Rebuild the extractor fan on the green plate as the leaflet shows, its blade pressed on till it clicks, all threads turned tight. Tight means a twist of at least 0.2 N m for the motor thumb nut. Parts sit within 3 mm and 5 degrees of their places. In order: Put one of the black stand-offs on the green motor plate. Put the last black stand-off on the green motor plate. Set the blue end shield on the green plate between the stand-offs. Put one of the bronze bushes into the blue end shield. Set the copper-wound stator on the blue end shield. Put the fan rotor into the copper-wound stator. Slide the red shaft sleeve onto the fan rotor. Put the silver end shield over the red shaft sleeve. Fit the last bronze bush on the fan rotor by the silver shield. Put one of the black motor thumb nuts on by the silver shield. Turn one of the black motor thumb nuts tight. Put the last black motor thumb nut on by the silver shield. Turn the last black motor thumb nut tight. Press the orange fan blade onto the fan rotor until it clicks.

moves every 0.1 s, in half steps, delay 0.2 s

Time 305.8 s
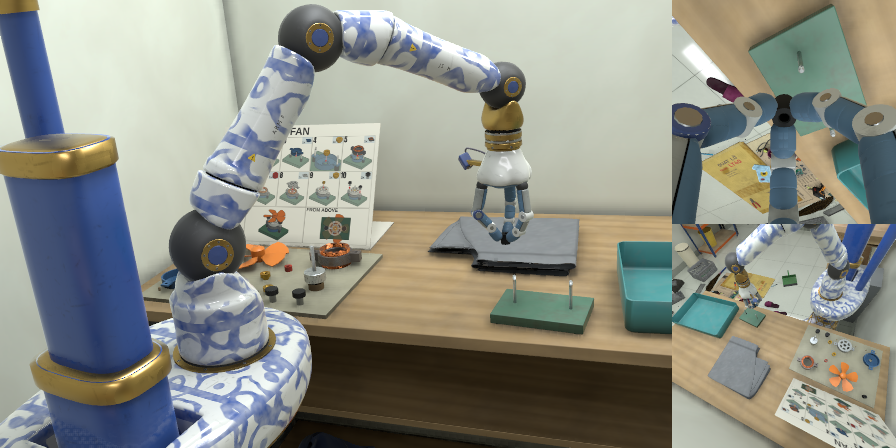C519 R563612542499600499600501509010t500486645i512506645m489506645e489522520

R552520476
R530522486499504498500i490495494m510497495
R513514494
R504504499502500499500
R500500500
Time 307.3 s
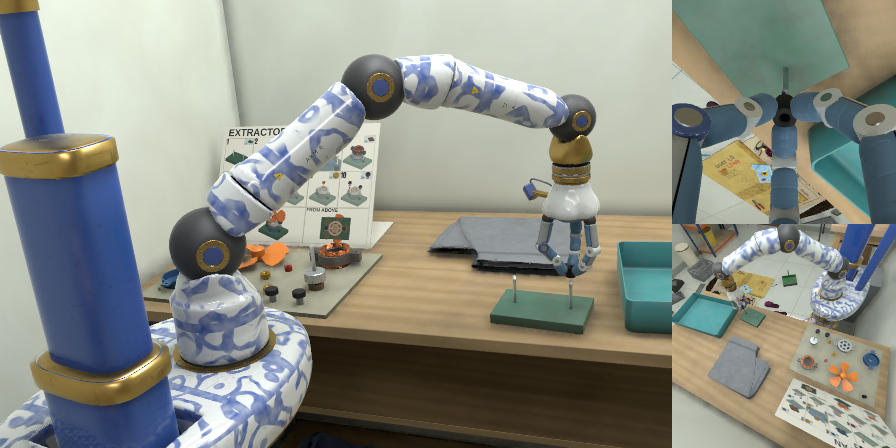C519 R585626534499600500600501504010t500486645i512507645m489506645e508541520

R500528500
R500538500
R500540500
R500538500
R500530500
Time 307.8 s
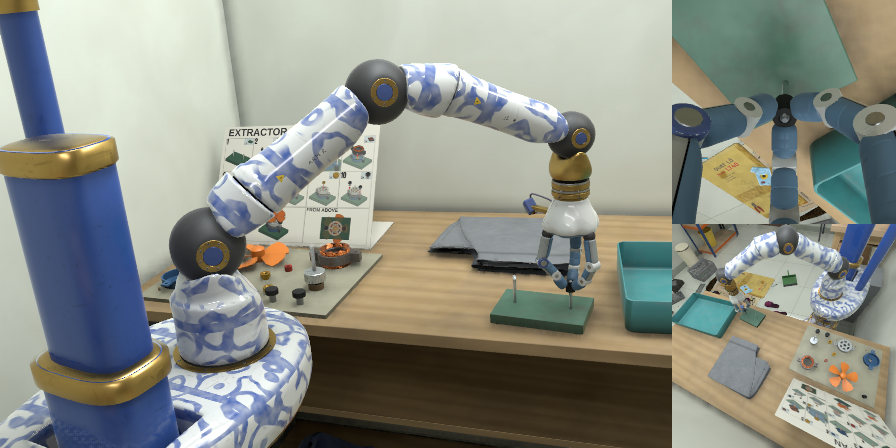C519 R585634534499600500600501504010t500486645i512507645m489506645e510543520

R500520500
hold
R500502500i489495494m509495495
hold
hold
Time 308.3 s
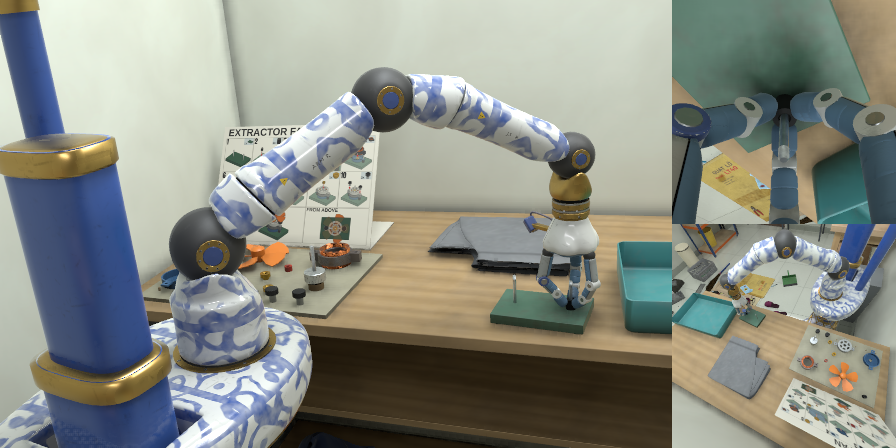C519 R585641534499600500600501504010t500486645i512507645m489506645e511546521

Rt500504498i494498497m505498497
Rt500501500i500499500m500501500
Rt500499500i501500500m500501500
Rt500498500i502500500m499501500
Rt500497500i502501500m499501500
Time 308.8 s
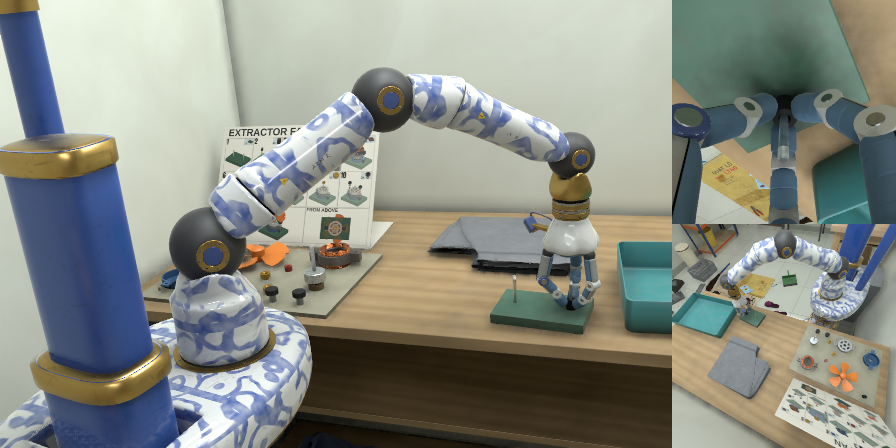C519 R585641534500600500600500504012t500486645i512507645m488507645e511546521

Rm499501500
hold
Rt500498500i501501500m497501500
R500486500t500498501i502501501m496502501
R500464500t500498501i502502501
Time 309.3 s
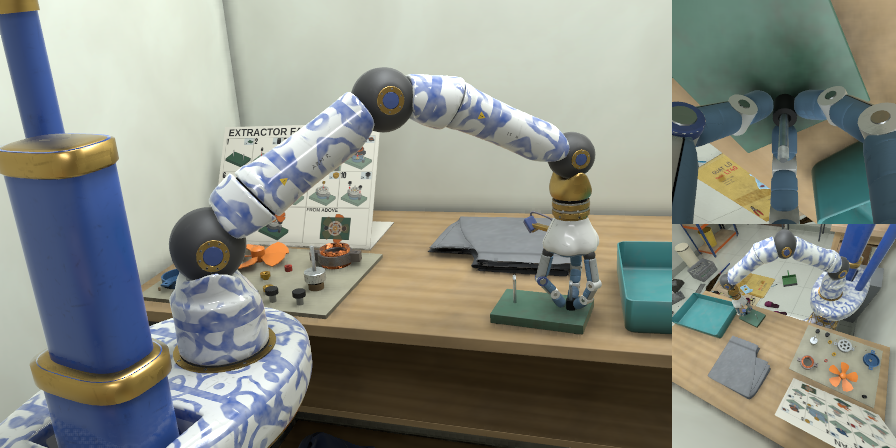C519 R585641534500600500600500504017t500483645i515508645m487508645e511546521

R492444506501500502500t500497501i503502501m496502501
R480432516507502505500i503502501
R463436530514502511500t500498500
R444452548522502518500
R434468559526504523500t500499500
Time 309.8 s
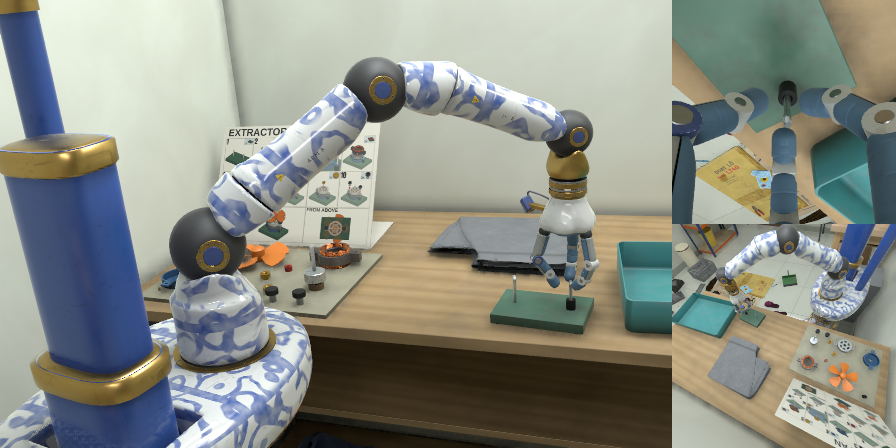C519 R583630536498600502600502503025t500479646i518510646m482510646e508541520

R431476561527504524500
R432480563529504523500
R429484565530502524500
R426488565529502526500
R425490566529504526500
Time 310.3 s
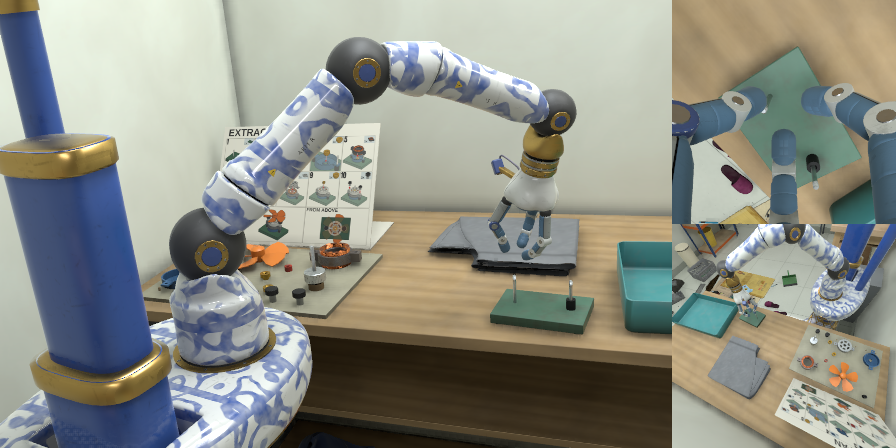C519 R565620552480595525598520503027t500478646i519511647m481511646e503533517

R423492567527504524500
R422494569526502523500
R422494569525502521500e494492489
R419496568522502521500
R419498566521504519500
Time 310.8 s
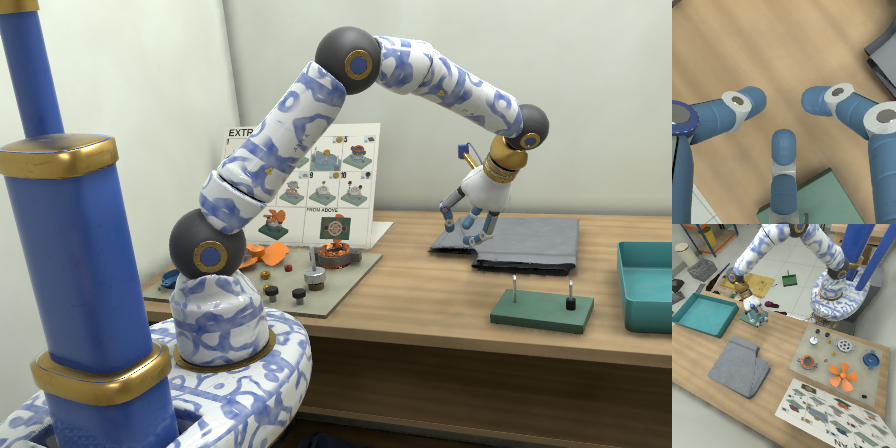C519 R544616571462579548591540508027t500478646i519511647m481511646e500529515

R418498567517504517500
R419498566514502514500
R418500567512502511500
R418500564506502508500
R415500564503502507500
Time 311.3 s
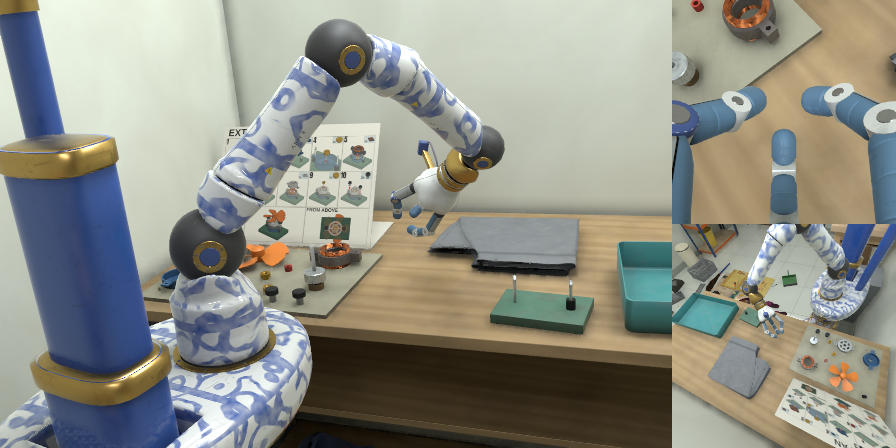C519 R520615590451562561584553514027t500478646i519511647m481511646e496526515

R415500564501502504500
R417500562497502500500
R415500561493502498500
R414500562491502495500
R414502562489504493500
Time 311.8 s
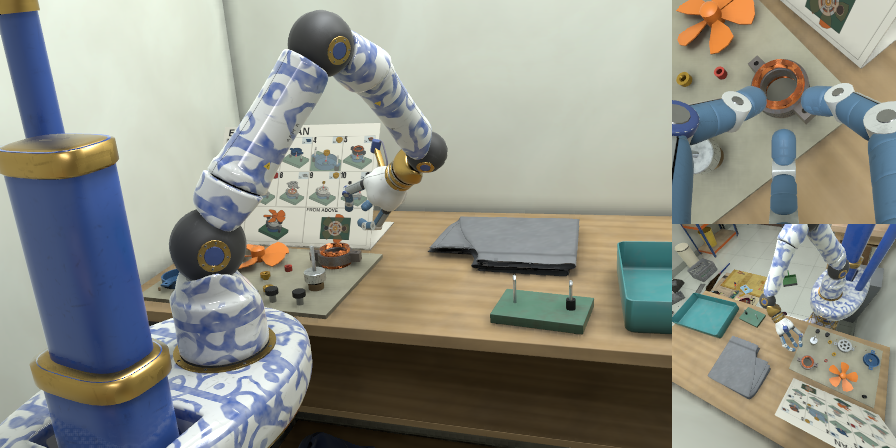C519 R497615607449559563581557513027t500478646i519511647m481511646e490523522

R414504562485504491500
R414504559481502490500
R413504561480502485500
R411504559478504482500
R413506558475504482500
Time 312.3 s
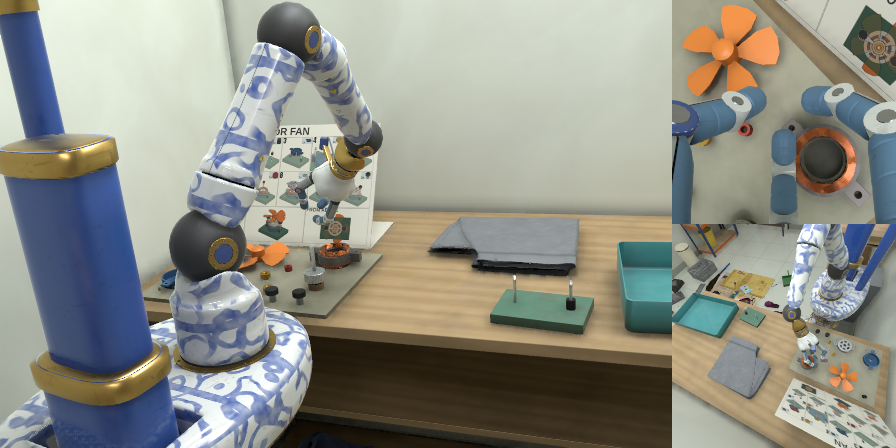C519 R473617624455570555585552504027t500478646i519511647m481511646e477519532

R413508558474504480500
R413510558474506480500
R412510556472506479500
R412514553471504477500
R415518551472504479500
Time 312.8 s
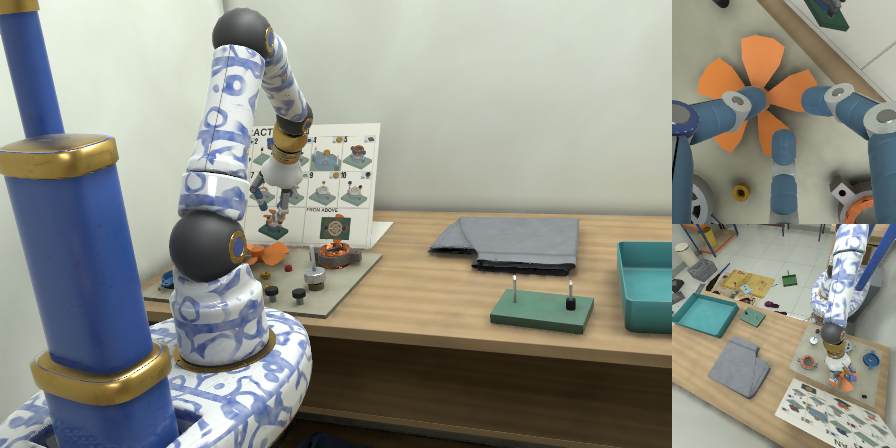C519 R448620639470588537593536491027t500478646i519511647m481511646e457521548

R417524550472506479500
R420530547472506479500
R426536545476504480500
R442540534482504484500
R465538521488504489500
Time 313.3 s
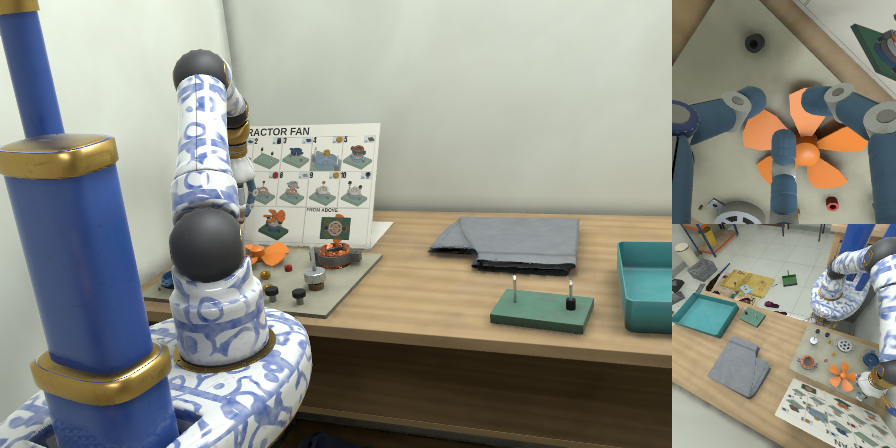C519 R425626652490599511597512481027t500478646i519511647m481511646e435538568

R483526511493502495500
R494510505
R498502501
hold
hold
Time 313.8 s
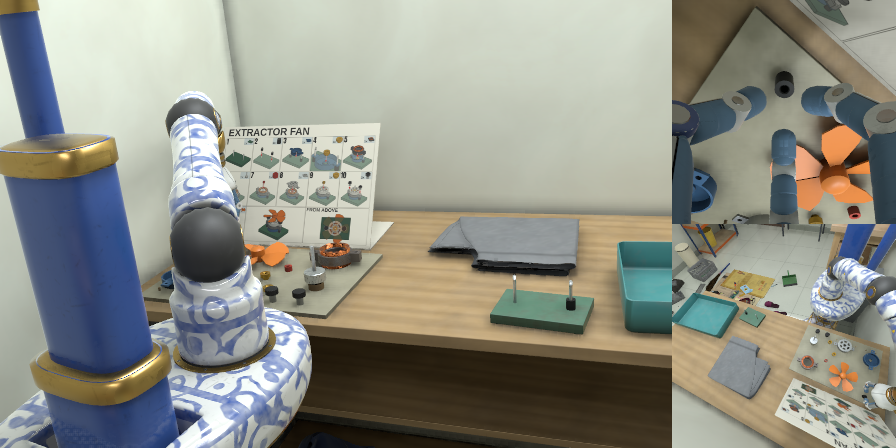C519 R416635657499600499598500478027t500478646i519511647m481511646e427557578

hold
hold
R501498502
hold
R502498499
hold
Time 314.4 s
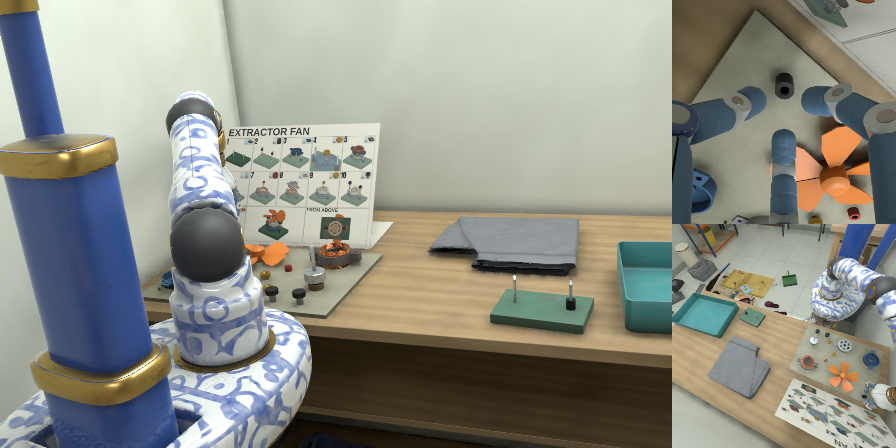C519 R416634657499600500598501478027t500478646i519511647m481511646e427557578

R500498500
R500502500
R497520500
R497536500t500502500i497498500m502499500
R497542500t500508500i492496500m507496500
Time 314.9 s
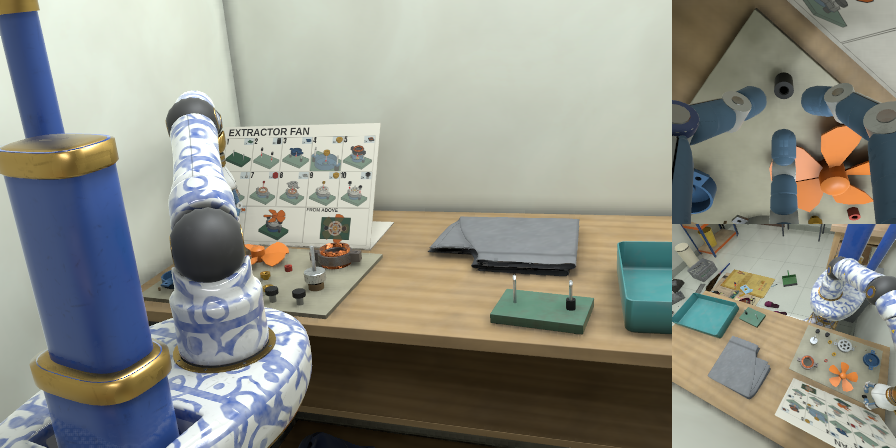C519 R416635657499600500598501478027t500478646i519511647m481511646e427557578

R500536500t500503500i498499499m502499500
R500518500t500505498i493496497m507496497
R500504500t500503500i496498500m503498500
Rt500504501i497498501m503498501
R500500500t500498501i501500501m499501501
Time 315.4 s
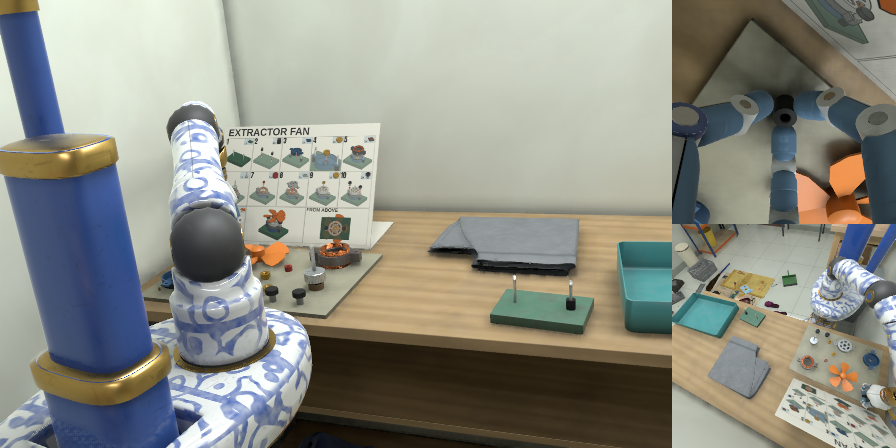C519 R415643657499600500598501478015t500484646i513508645m487508645e427560579

Rt500502498i496497497m505498497
Rt500506495i491494493m510494493
Rt500509495i488493493m512493493
Ri489495494m510494494
R502496499i490496495
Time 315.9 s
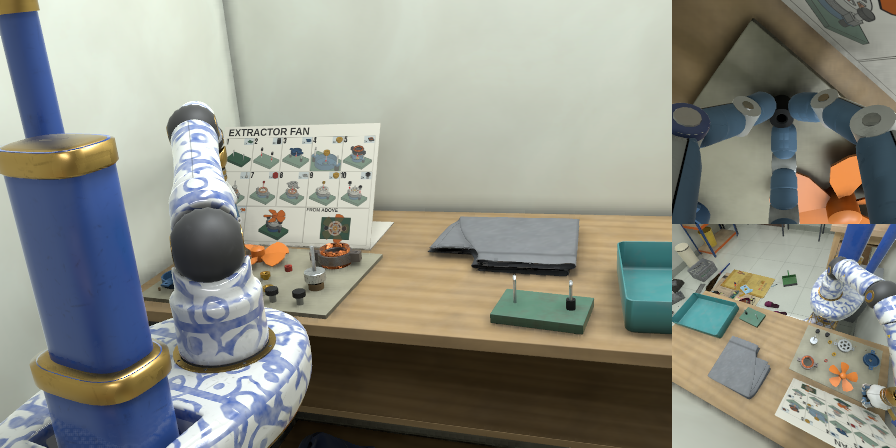C519 R415643657499600500598501478011t500485645i511505645m488507645e427561579

R505482496
R511464491500498500500
R529456476
R550456460500496500500
R568458447
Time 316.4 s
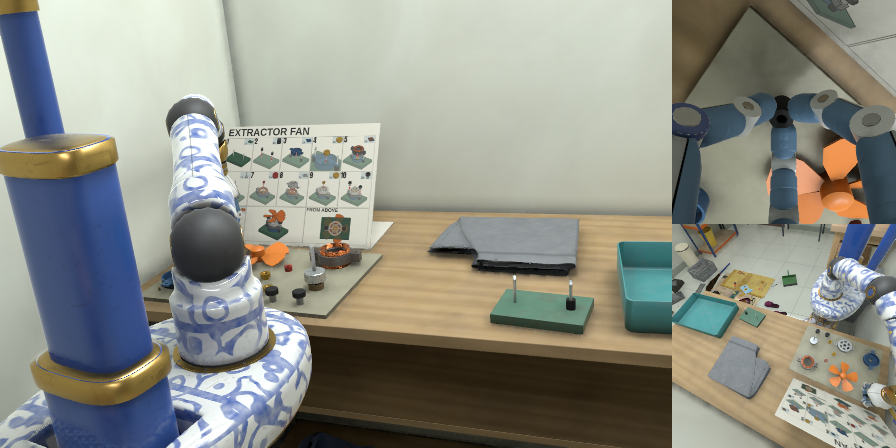C519 R417638656499600500598501479010t500486645i510506645m488506645e427557578

R576462441499496498500
R579468439499496498500
R582474436497496500500
R582478436497496500500
R580480437497494500500
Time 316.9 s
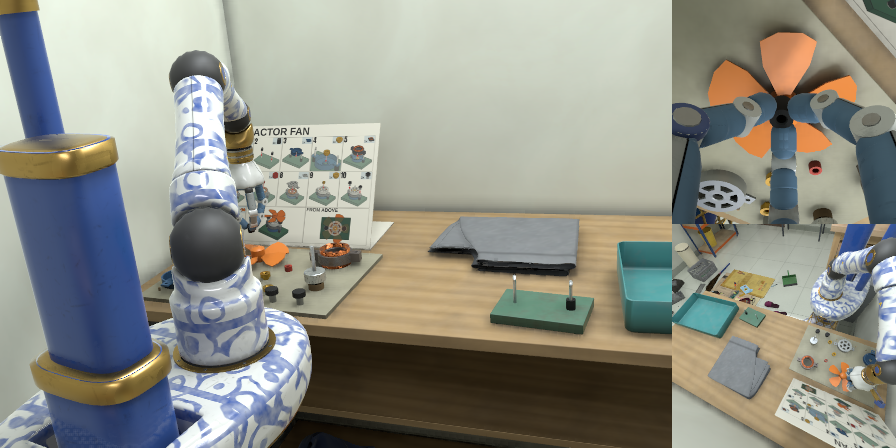C519 R437628641500600501598501482010t500486645i510506645m488506645e435536566

R580480437
R582482436500496500500
R582486436500496500500
R582486436497496500500
R582486436497496500500
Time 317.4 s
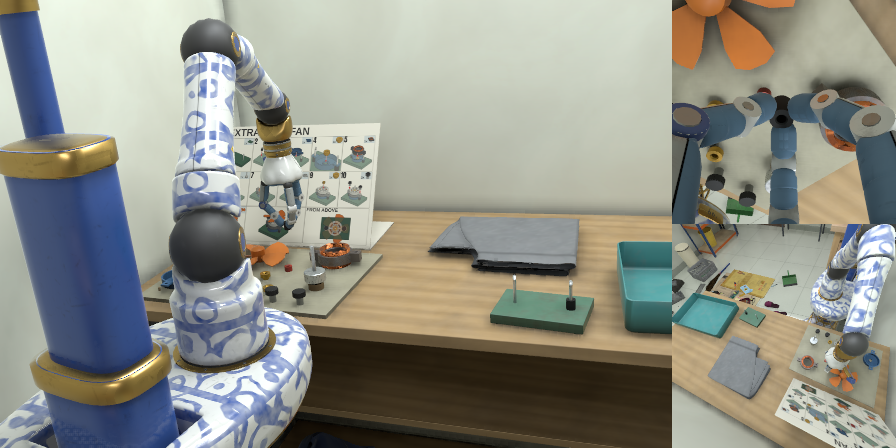C519 R460623623499600501599501486010t500486645i510506645m488506645e445523553

R582488436497496500500
R582490436497496500500
R582490436499496498500
R580490437500496500500
R582492436498496501500
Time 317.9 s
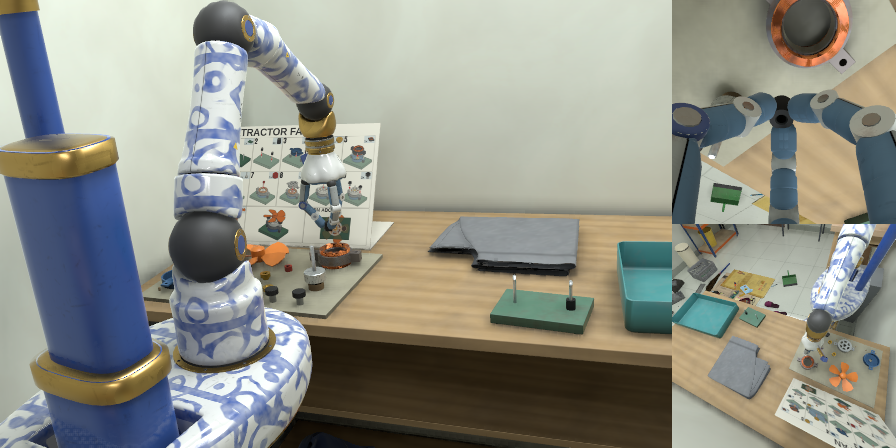C519 R483620606499600500600501490010t500486645i510506645m488506645e453517543

R583494438497496500500
R582494436499496498500
R582494436499496498500
R582494436500496500500
R582496436500496500500
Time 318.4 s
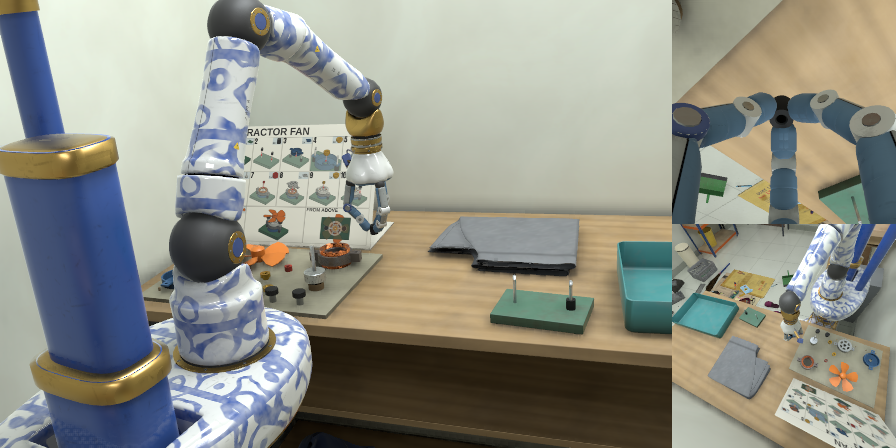C519 R507618588499600500600501494010t500486645i510506645m488507645e460514535

R580496437499496498500
R582498436497496500500
R582498436497496500500
R582500439500496500500
R580502437500496500500
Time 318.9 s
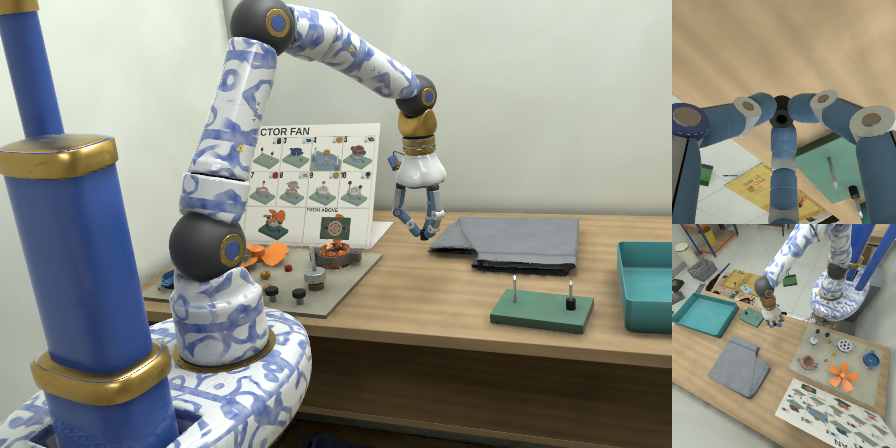C519 R530617571499600499600501499010t500486645i510506645m488507645e469516532

R584504435499496498500
R580506437499496498500
R574508442500496500500
R568512447500496500500
R551518461
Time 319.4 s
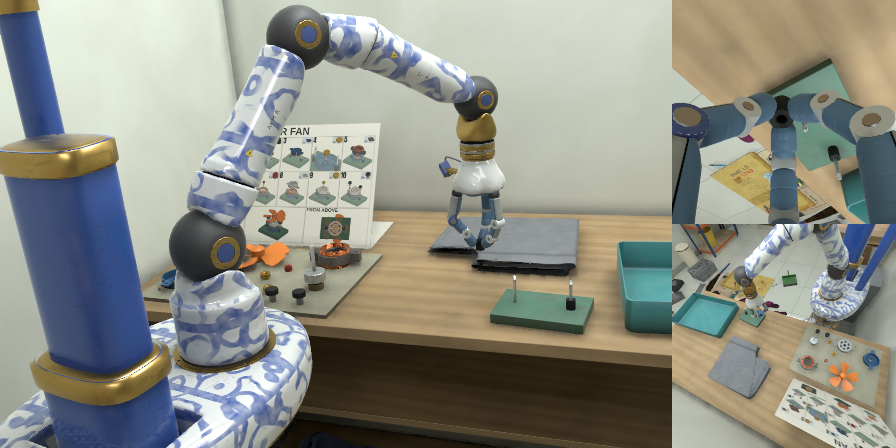C519 R553618553499600500600501503010t500486645i510506645m488507645e482521529

R532518476500498497500
R514510489
hold
R500500500
hold
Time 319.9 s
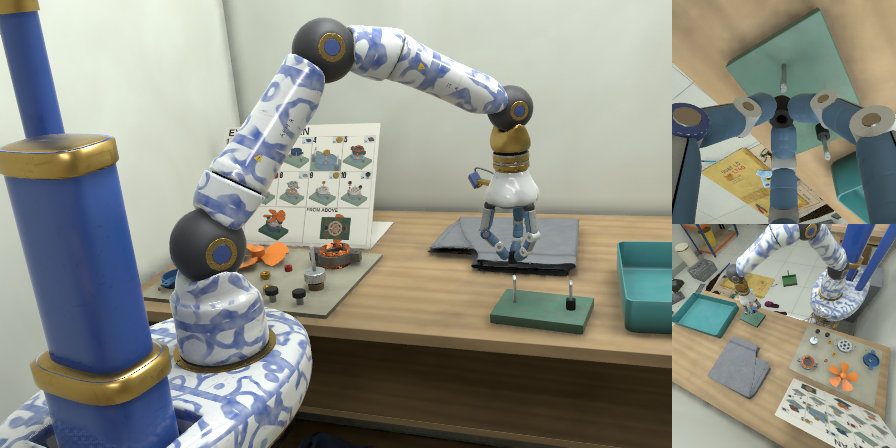C519 R564622546499600500600501505010t500486645i510506645m488507645e491526528

R500502500
R502514499
R503528497
R503528500
R500520500
R500516500
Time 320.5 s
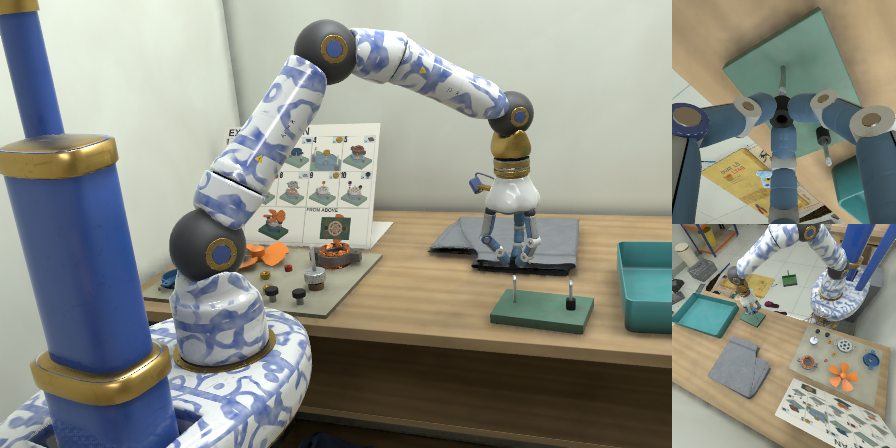C519 R564625546500600500600500505010t500486645i510506645m488507645e492527528

R500518500
R500526500
R500536500
R500542500
R500540500
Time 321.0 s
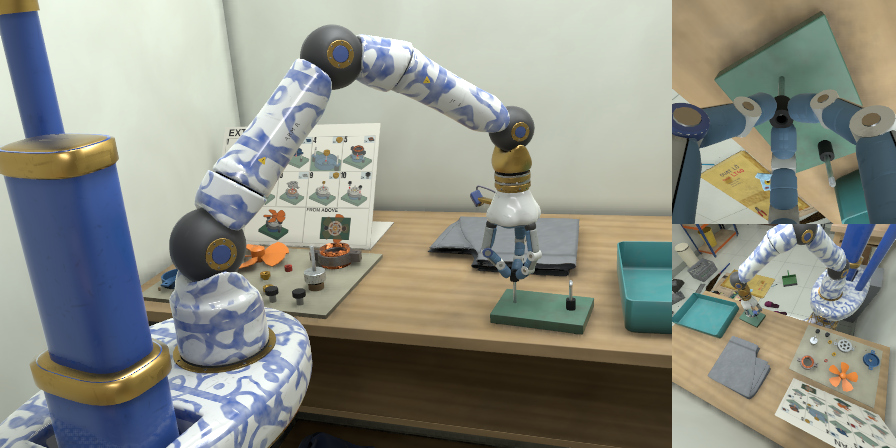C519 R564631546500600500600500505010t500486645i510506645m488506645e494530529

R500530500
R500520500
hold
R500504500
R500500500
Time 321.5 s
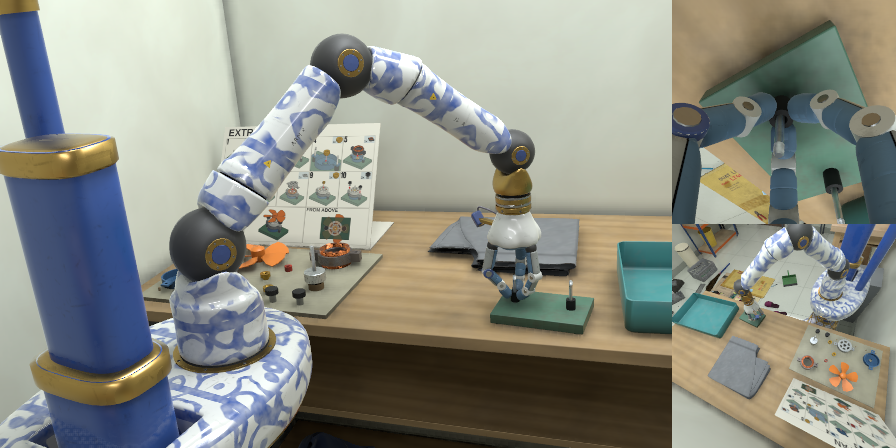C519 R564640546500600500600500505010t500486645i510506645m488506645e497533530

hold
Rt500505498i493497497m508495496
Rt500502499i498499499m503498499
Rt500499500i501500500m499500500
Rt500499500i501501500m499501500
Rt500498500i501501500m498501500
Rt500498500i502501500
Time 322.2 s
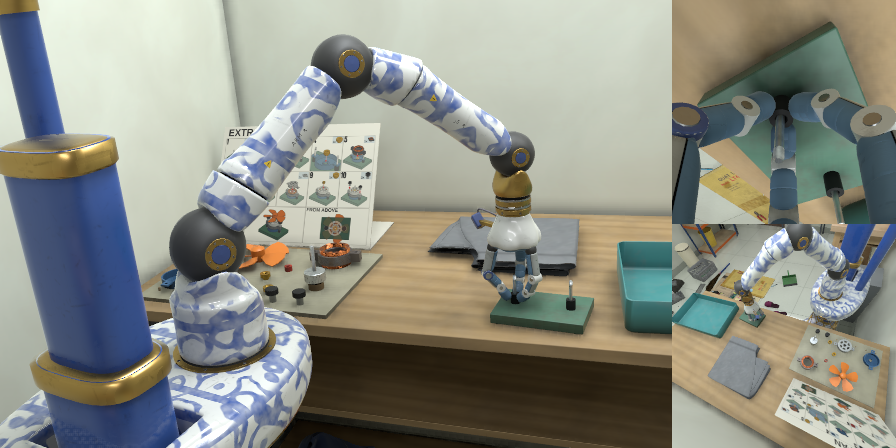C519 R564641546500600500600500505013t500484645i512506645m487507646e498533530

hold
Ri503502500m498501500
R500496500t500499501i503502501m498502501
R500474500t500498501i503502501m497502501
R497452500500498500500t500496501i504503501m496503501
R488440504503492503500t500491500i509505500m492505500
